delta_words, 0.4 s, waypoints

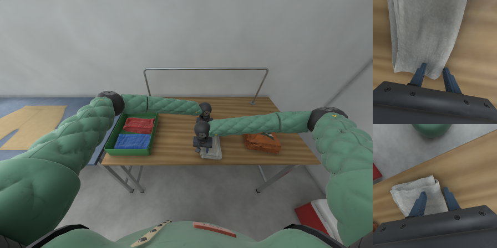R 105 700 424, 11 99 -2, -98 11 15, 42. L 133 701 589, 10 99 -2, -98 11 16, 42. Base. Head 0 46. Camera 729, 0 73 69, 100 0 0

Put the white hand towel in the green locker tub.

R down 5 L down 4 near 1 B500500500
